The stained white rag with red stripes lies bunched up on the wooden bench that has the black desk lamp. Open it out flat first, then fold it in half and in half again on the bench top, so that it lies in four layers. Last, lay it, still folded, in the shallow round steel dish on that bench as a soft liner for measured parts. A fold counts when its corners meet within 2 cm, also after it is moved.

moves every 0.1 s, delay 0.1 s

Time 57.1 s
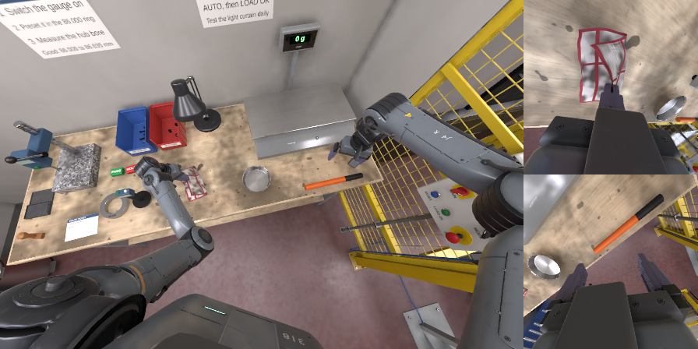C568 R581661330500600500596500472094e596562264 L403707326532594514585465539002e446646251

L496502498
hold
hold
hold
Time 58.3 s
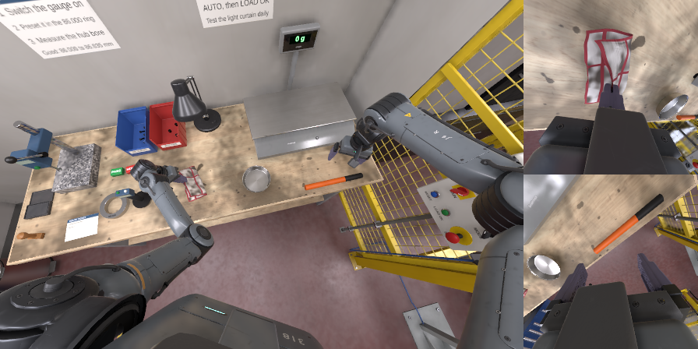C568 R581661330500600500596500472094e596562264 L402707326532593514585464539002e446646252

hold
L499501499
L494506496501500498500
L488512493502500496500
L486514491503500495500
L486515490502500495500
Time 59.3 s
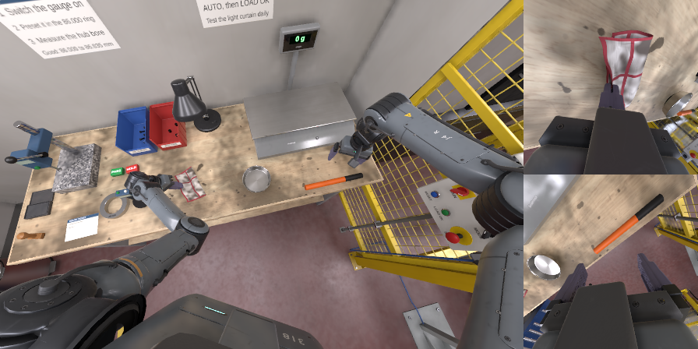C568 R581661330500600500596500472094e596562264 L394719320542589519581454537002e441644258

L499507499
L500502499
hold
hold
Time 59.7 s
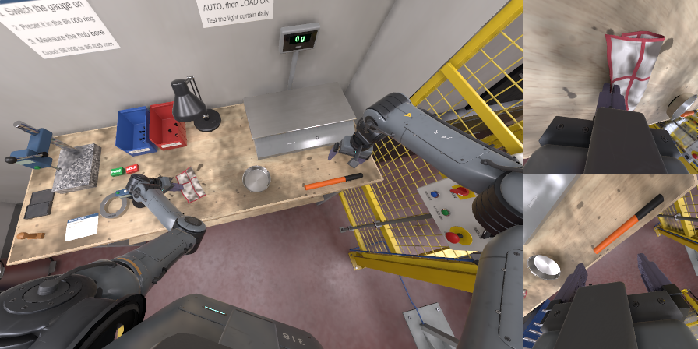C568 R581661330500600500596500472094e596562264 L393721320541589519581454537018e440644258

hold
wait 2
L499489499500504501500
L498480499501510503500
L501482501502519506500
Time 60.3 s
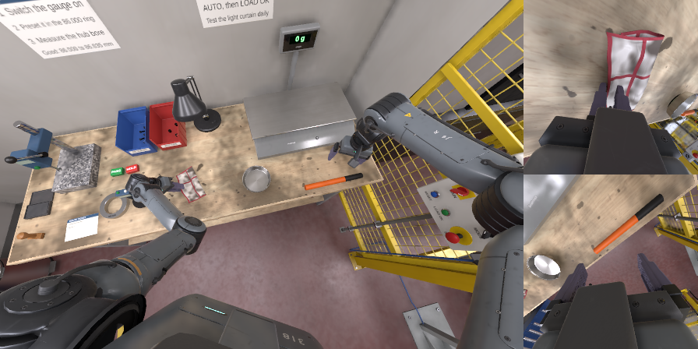C568 R581661330500600500596500472094e596562264 L393718319541590517583456533018e440645257

L507488503503528509500
L511491504504531510500
L513492505504531509500
L513493506504531509500
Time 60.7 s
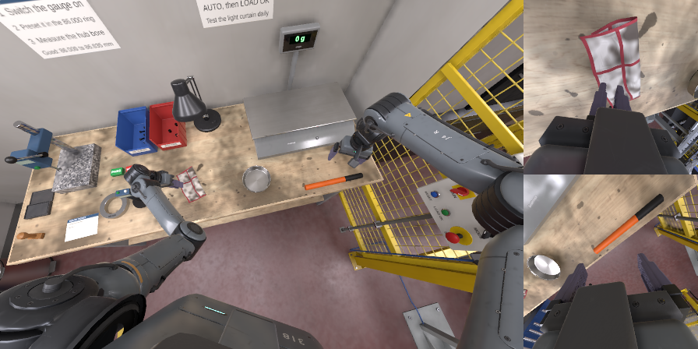C568 R581661330500600500596500472094e595562264 L396712321533594506594467494018e439647252

L512493507504531510500
L512493507504531510500
L512493507504531510500
L511492508504531509500
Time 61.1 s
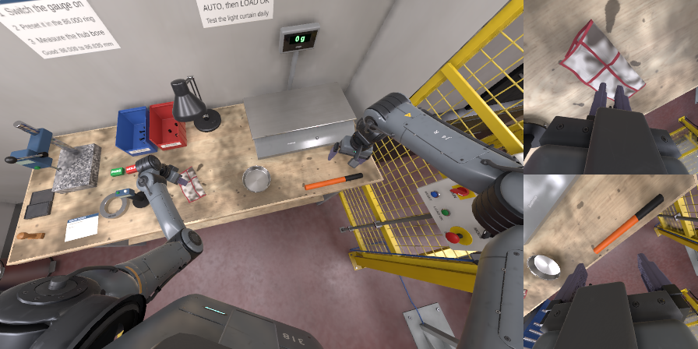C568 R581661330500600500596500472094e595562264 L402709324519598499583483448018e436649246

L512493508503531509500
L512493508503531510500
L511493507504529509500
L507496504502518505500
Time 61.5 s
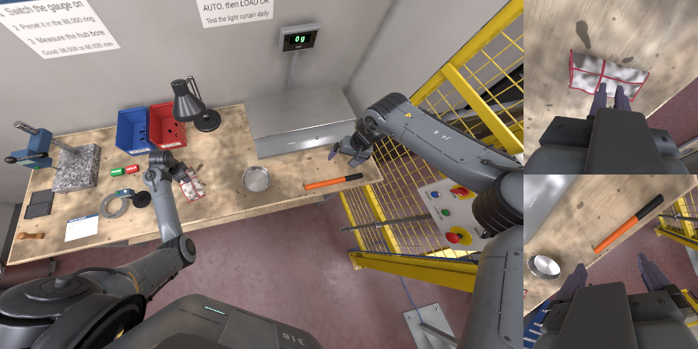C568 R581661330500600500596500472094e595562264 L407706327503600498550497414018e430650242

hold
L500500501
hold
L499500500500497500505
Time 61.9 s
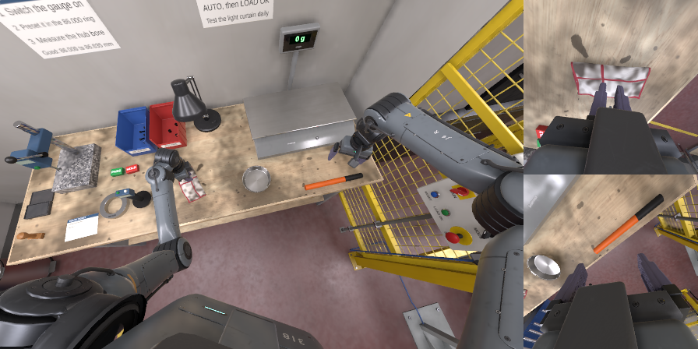C568 R581661330500600500596500472094e596562264 L408705328500600499541499409018e429650243

L495503498500486499500
L490507496500474499500
L488508495500468499500
L488508496500467499500
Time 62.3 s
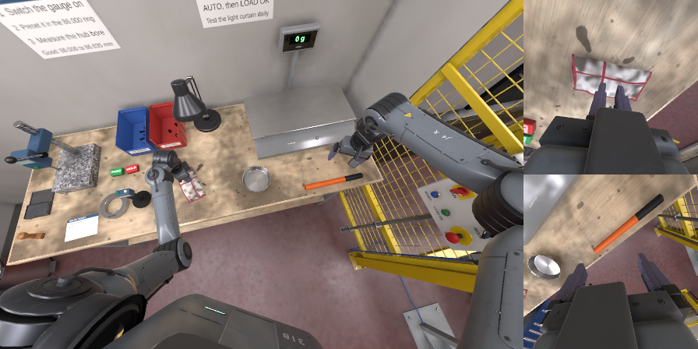C568 R581661330500600500596500472094e596562264 L405707327501600499565499424023e429650241

L489508496500468499500
L489508496499468500500
L489508495499468500500
L489508496500468499500
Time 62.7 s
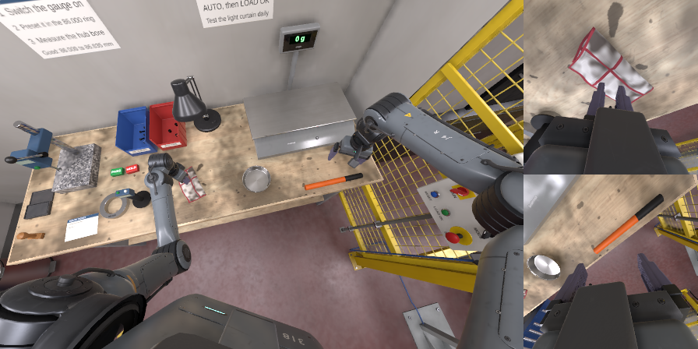C568 R581661330500600500596500472094e596562264 L400711325503600500594497465023e428650240

L489508496500468499500
L489508496500468499500
L490509496500468499500
L492511497499470500500
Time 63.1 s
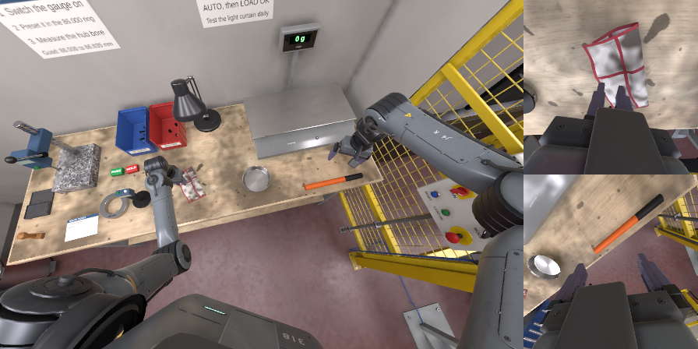C568 R581661330500600500596500472094e596562264 L395714323504600501599496514023e429650240

L493515498499478500500
L493520498500487500500
L496520498500494500500
L499516499
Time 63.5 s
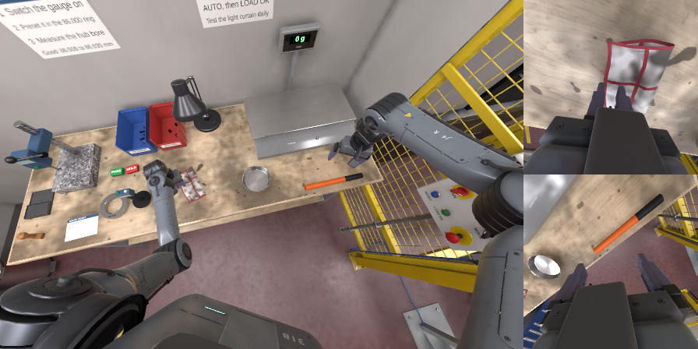C568 R581661330500600500596500472094e596562264 L392722322504600502590495543023e429650242

L500509500
L500503500500500500494
L501503499500500500500
hold
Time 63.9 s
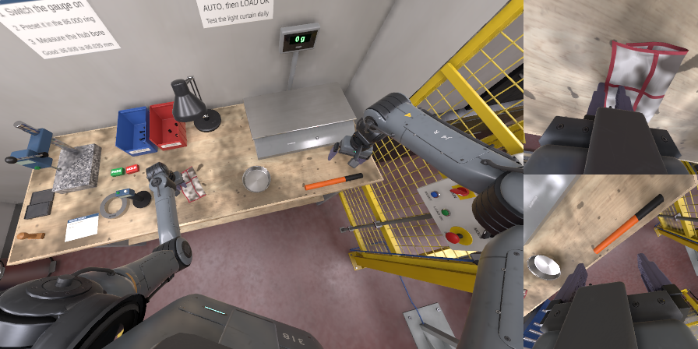C568 R581662330500600500596500472094e596562264 L392725322504600502590495544023e429650242

L501503499
L501503499500500500495
L502503499
L502503499500501499494
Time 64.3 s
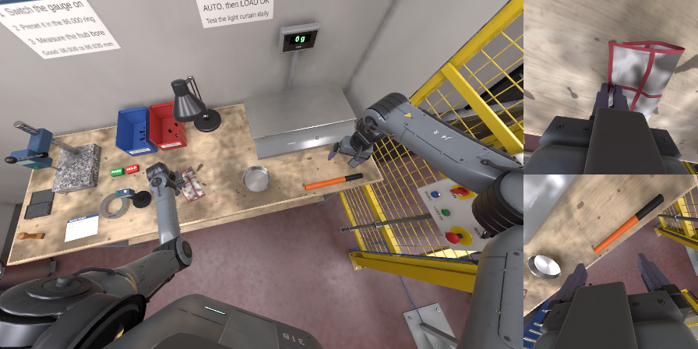C568 R581661330500600500596500472094e596562264 L392725323504600502590495544012e429650242

L503503500500501498494
L504503500500500498500
L505503500501500498500
L506503500501501498500
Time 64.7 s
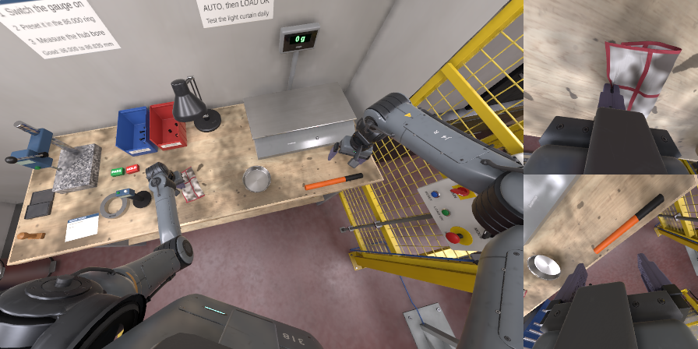C568 R581662330500600500596500472094e596562264 L393725323506600503590493544004e431649243

hold
L503503499500500499500
hold
hold
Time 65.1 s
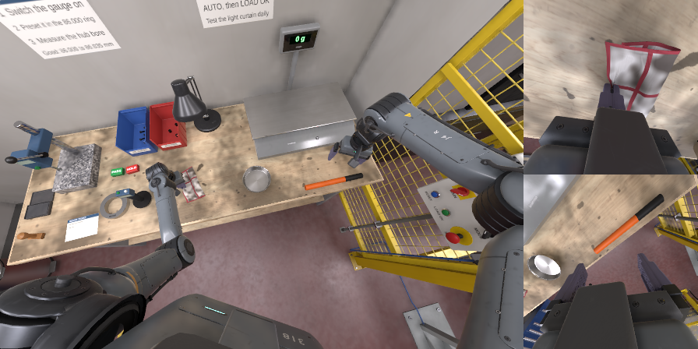C568 R581661330500600500596500472094e596562264 L393725323508600504590491543004e432649243

L508491502501501496500
L515478505503501493500
L518470509503500493500
L520468510503500494495
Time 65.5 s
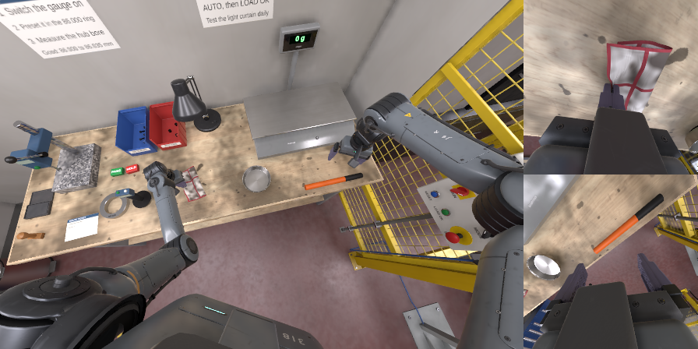C568 R581661330500600500596500472094e596562264 L398718325514599507589484543003e437649245

L523470511502500496500
L526475512500500499500
L528481514499500502500
L529487514498500503500
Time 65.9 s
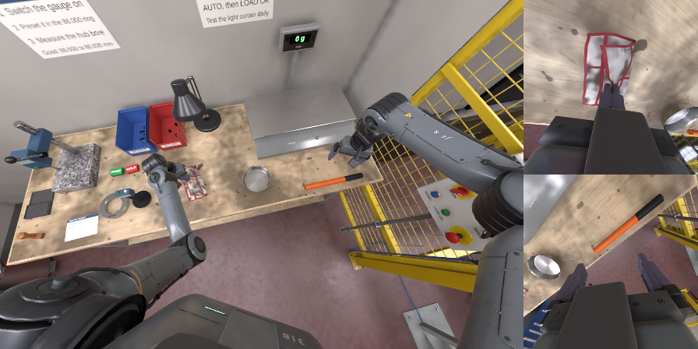C568 R581661330500600500596500472094e596562264 L408706330518598509588480542003e440649245

L526493513498500503500
L521497511498500503500
L512499506499500502500
hold
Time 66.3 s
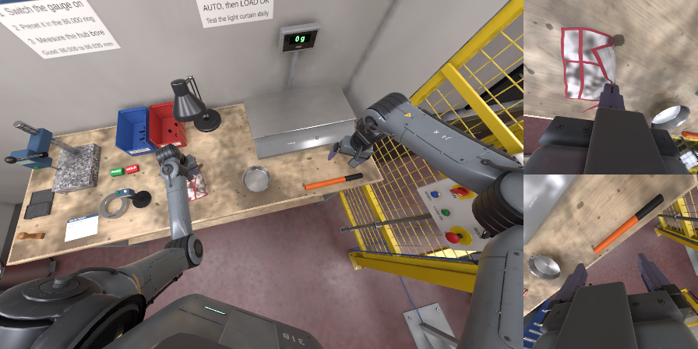C568 R581661330500600500596500472094e596562264 L419703335513599506589486543003e437649245

hold
hold
hold
hold
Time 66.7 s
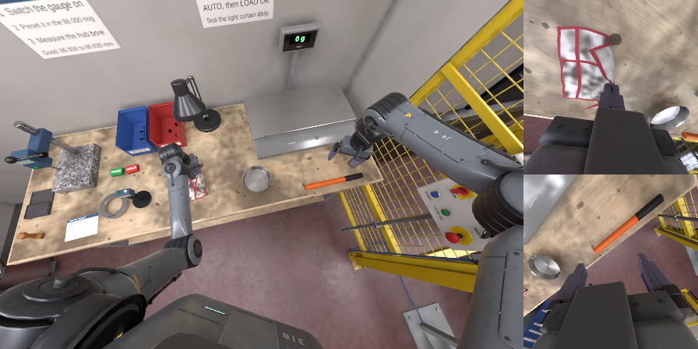C568 R581661330500600500596500472094e596562264 L419703335513599506589486543003e437649245

hold
hold
hold
hold
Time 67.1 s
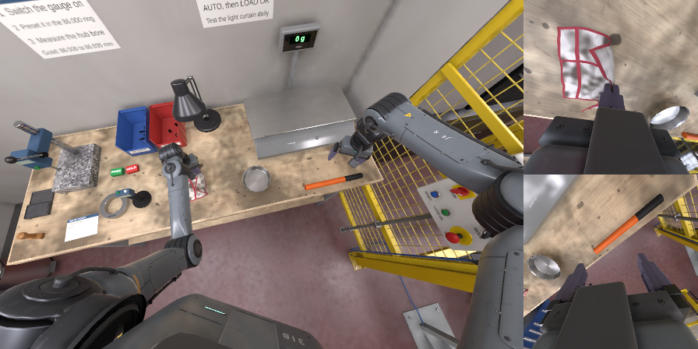C568 R581661330500600500596500472094e596562264 L419703335513599506589486543003e437649245

hold
hold
hold
L488499496501503497500
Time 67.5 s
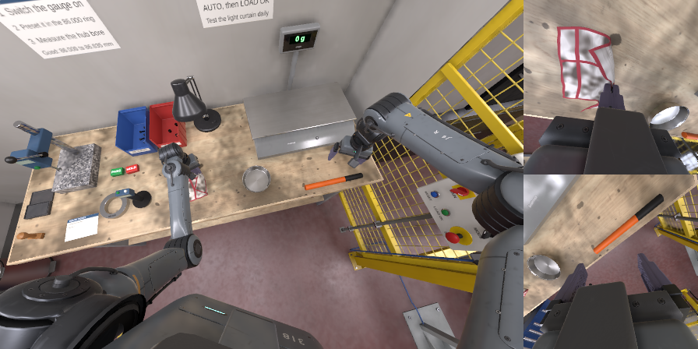C568 R581661330500600500596500472094e596562264 L419703335513599506589486543003e437649245

L477500492502506495500
L472506489503505494500
L472514488502502496500
L473520488
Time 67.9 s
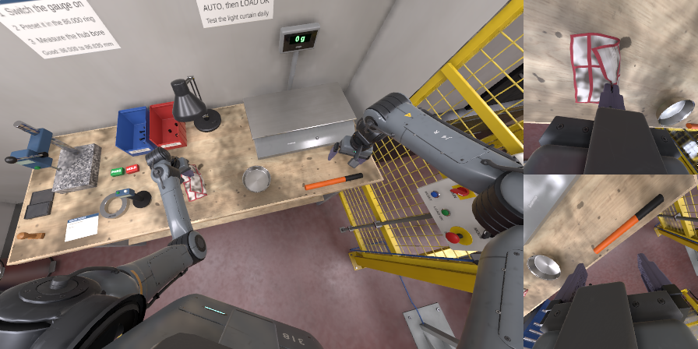C568 R581661330500600500596500472094e596562264 L408706331521597508590477536003e441648247

L474523489499500502500
L478525490498500505500
L481525490498500506500
L487522493499500505500
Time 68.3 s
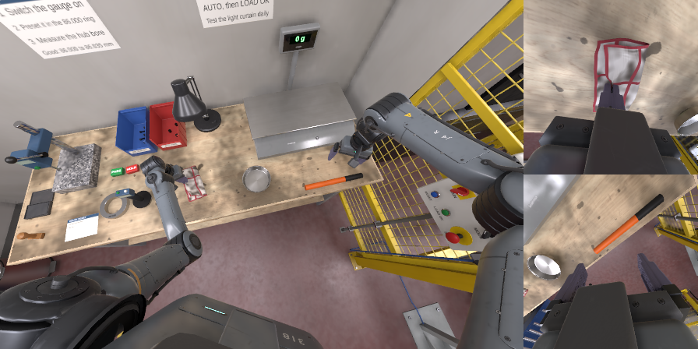C568 R581661330500600500596500472094e596562264 L398717326516599506592483537003e435649246

L493517497499500503535
L497509499
hold
hold
